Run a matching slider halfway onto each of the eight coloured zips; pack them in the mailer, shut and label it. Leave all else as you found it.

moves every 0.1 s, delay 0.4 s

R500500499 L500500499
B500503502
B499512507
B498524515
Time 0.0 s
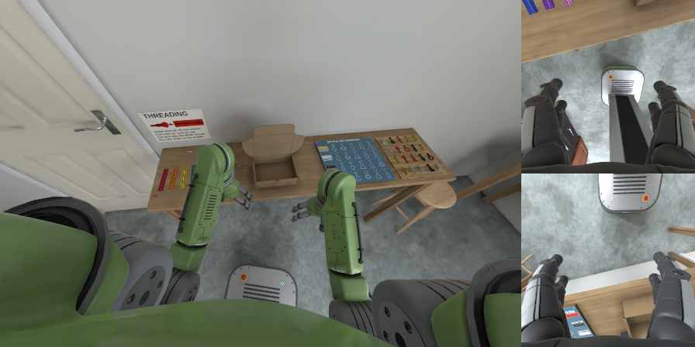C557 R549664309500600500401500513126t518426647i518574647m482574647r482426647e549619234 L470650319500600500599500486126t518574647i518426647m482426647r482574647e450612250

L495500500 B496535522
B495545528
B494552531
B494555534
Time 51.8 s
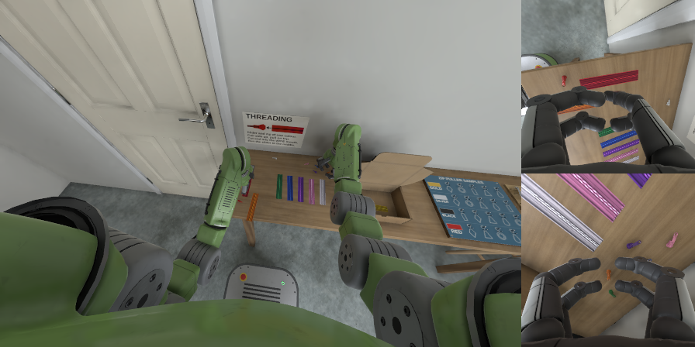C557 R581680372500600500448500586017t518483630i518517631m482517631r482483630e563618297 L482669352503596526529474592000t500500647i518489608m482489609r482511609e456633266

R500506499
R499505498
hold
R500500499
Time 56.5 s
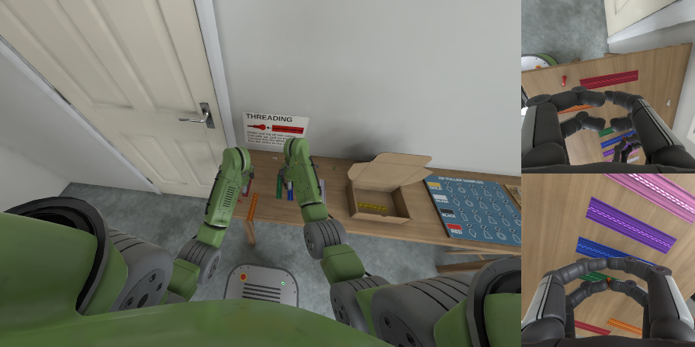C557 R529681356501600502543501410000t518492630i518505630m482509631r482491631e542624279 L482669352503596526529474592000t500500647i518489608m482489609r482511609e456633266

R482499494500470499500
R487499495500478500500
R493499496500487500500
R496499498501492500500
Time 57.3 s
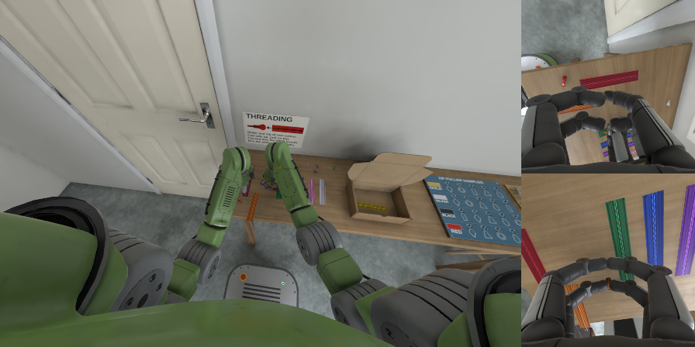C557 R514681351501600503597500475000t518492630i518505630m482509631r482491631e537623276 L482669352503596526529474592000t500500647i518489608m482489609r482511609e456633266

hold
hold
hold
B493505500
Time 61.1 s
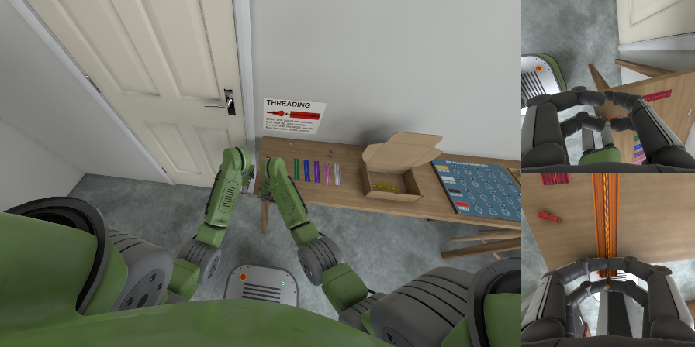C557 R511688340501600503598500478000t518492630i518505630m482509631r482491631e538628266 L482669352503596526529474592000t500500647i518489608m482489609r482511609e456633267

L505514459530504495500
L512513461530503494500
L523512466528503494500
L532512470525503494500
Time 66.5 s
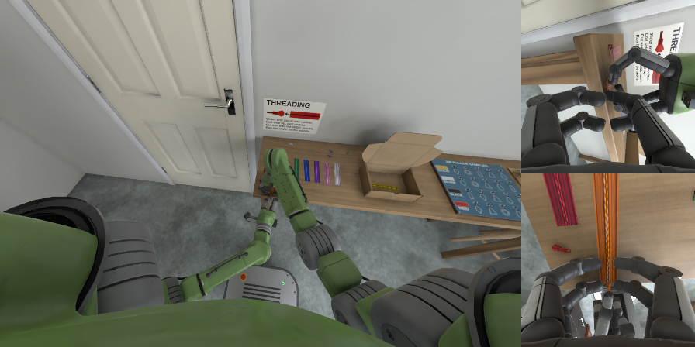C557 R513687350501600503598500478014t518485631i518515631m482516631r482485631e537625275 L510684338520526594521405522000t500500647i518489608m482489609r482512609e434643242

L502501507
Ri500501500m500501502r500499502 L502501508
L502501510
Rr500498502 L502500510
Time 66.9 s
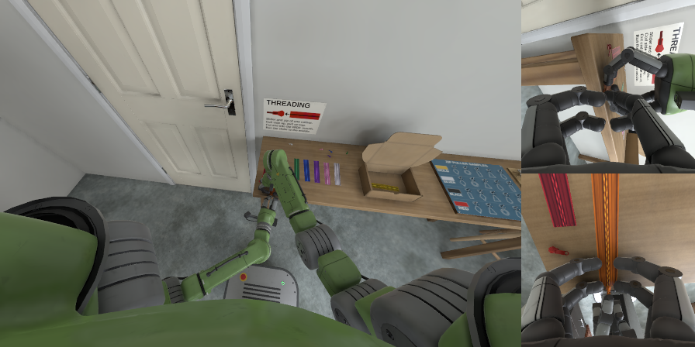C557 R512688351500600504598500478014t518485630i518515630m482515629r482486629e537626276 L510684340520526594521405522000t500500647i518489608m482489609r482512609e435644243

Ri500501501r500497503 L503500510
Rm500502503 L503500510
Rm500503503
hold
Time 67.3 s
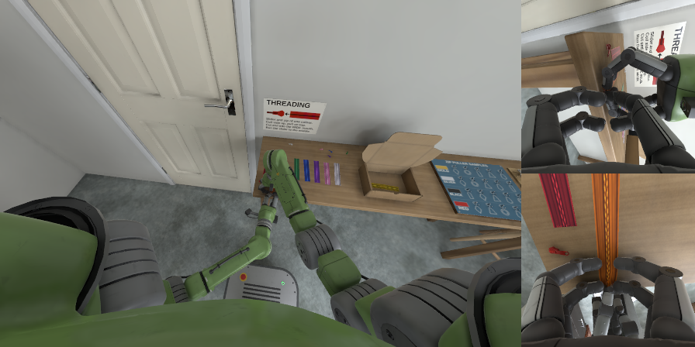C557 R513688351500600504598500478014t518485630i518515630m482514629r482486629e537626276 L511685343520526594521405522000t500500647i518489608m482489609r482512609e438644244

R500503498m500503503r500496503 L500497500t500500499
R500502498 L500494500
R501497498m500504503r500496503 L501492500
R501492498m500504503r500496503 L501492499
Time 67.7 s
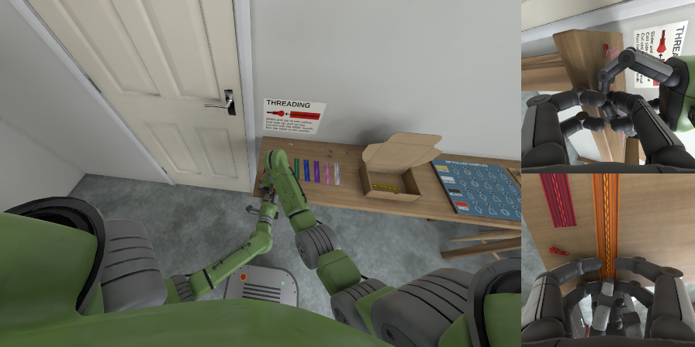C557 R512688350500600504598500478014t518485630i518515630m482514630r482486630e537626275 L512685346520526594521405522000t500500647i518489608m482489609r482512609e440644244

R501491500 L500495494t500500501
R501494503i500499500m500499499r500501499 L500499490
R502498506m500498498r500502498 L501503493
R502501509 L503505497
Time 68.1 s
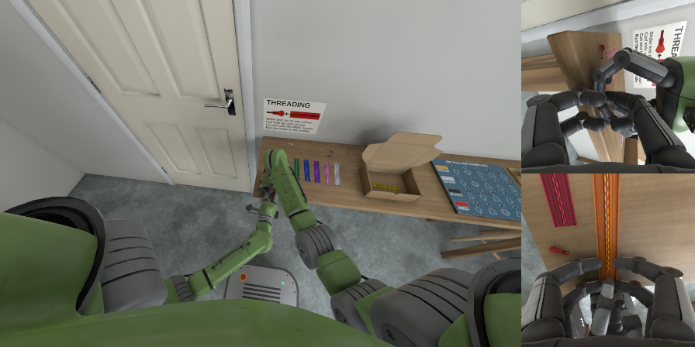C557 R513687350500600503598500478015t518485631i518516631m482516632r482483632e537625275 L512682346520526594521405522000t500500646i518489608m482489609r482512609e439644244

R502503508r500502499 L503507499
R501503504m500498499 L501507499
R501503500 L500506499
R500503499m500499500 L500504499
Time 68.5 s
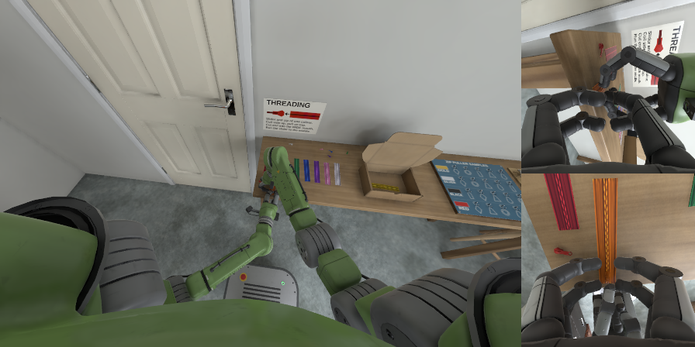C557 R513685352501600503598500478015t518485631i518515631m482517632r482483631e537624277 L512682344520526594521405522000t500500647i518489608m482489609r482512609e438644244

L500502499
Lt500498499
Lt500497498
Rt500503500i500497500m500497500r500503500
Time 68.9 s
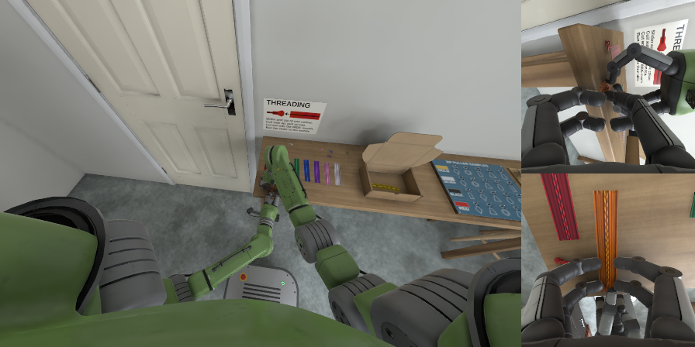C557 R514687354501600503598500478014t518485631i518515631m482515631r482485631e537624278 L513685344520526594521405522000t500501648i518489608m482489609r482512609e439644244

Rt500505500i500495500m500495500r500505500 Lt500496498
Ri500495500m500495500r500505500 Lt500495498
Rt500504500i500494500m500495500r500505500
Rt500503500i500494500m500495500r500505500
Rt500504500i500494500m500495500r500501500 Lt499494498
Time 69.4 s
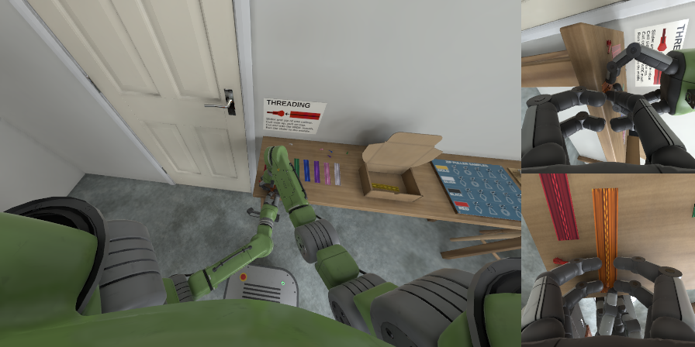C557 R513688354501600503598500478011t518486631i518514631m482514631r482486631e537624278 L513686344520526594521405522000t500502647i518489608m482489609r482512609e439644244

Rt500504499i500494499m500499499r500500499
Rt500504500i500494499m500500499
Rt500505500 Lt500496498
hold
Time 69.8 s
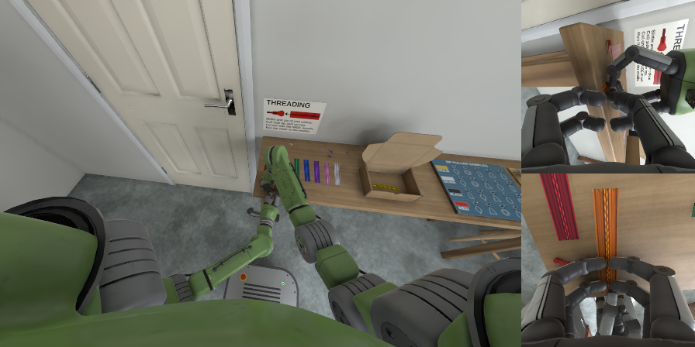C557 R513687354501600503598500478000t518492631i518506631m482509632r482490632e537624279 L513685344520526594521405521000t500502647i518489608m482489609r482512609e439644244

Rt500506498
R501500500t500504497i500493496m500496498r500504499 Lt500494497
R502500507t500505495i500491494m500493496r500506497
R504500515m500494497
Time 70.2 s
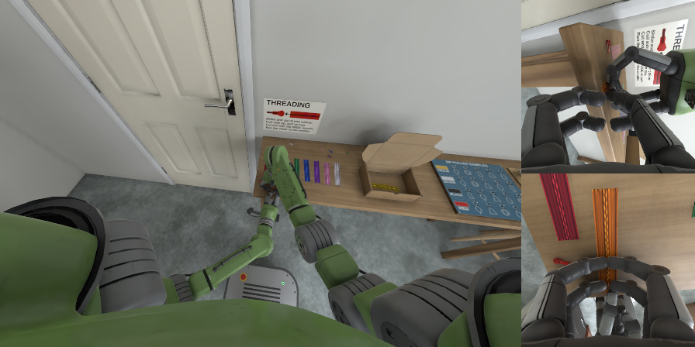C557 R513687354501600503598500478000t518494633i518506633m482510631r482490630e537624279 L513685344520526594521405521000t500501647i518489608m482489609r482512609e439644244

R505500519t500505496 Lt501493497
R504500519i500491495
R504499517
R504499513
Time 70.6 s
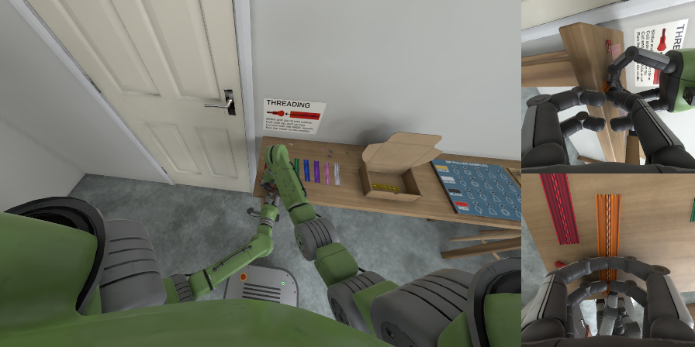C557 R514687359500600503598500478000t518494631i518505632m482509630r482491630e536623282 L513685344520526594521405521000t500501647i518489608m482489609r482512609e439644245

R502499507
hold
R500500500
hold
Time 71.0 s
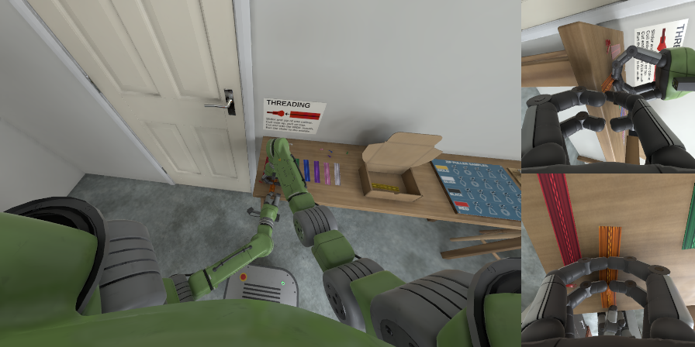C557 R516687365501600503598500478000t518494631i518505632m482509630r482491630e536620289 L513685344520526594521405521000t500500647i518489608m482489609r482512609e439644244

hold
L499497498
R500499499 L499492496
R500494499 L498488488
R500487499 L496485481499500500500t500501500
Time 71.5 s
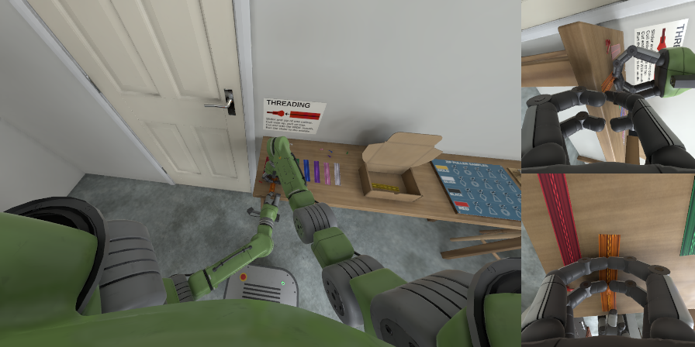C557 R516687365501600503598500478000t518494631i518505632m482509630r482491630e536619289 L513685344520526594521405521000t500500647i518489608m482489609r482512609e439644244

R500477499 L494483486491500502500t500504502
R501470498 L492482495482499503500t499505502
R508465498500502499500 L492484504476498504500
R518464498500505499500 L492487511473498505500
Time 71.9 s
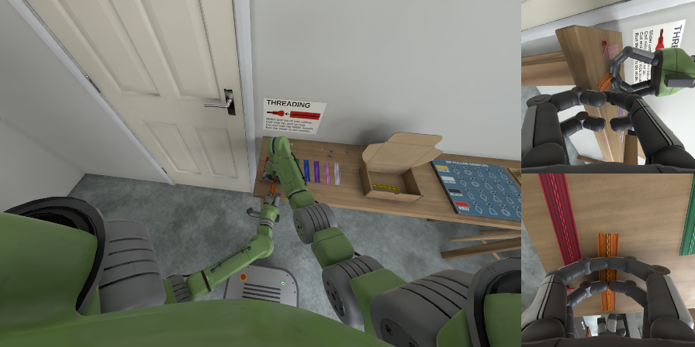C557 R516686365501600503598500478000t518494631i518505632m482508630r482491630e536619288 L512682340520527594521405522000t501495644i518489608m482489609r482511609e435643242

R533474498499510498500 L493488514471499505500
R546487497499515497500 L494488514471499505500
R552492497499517497500 L494488514471499506500
R553493496499517496500 L493489514471498506500
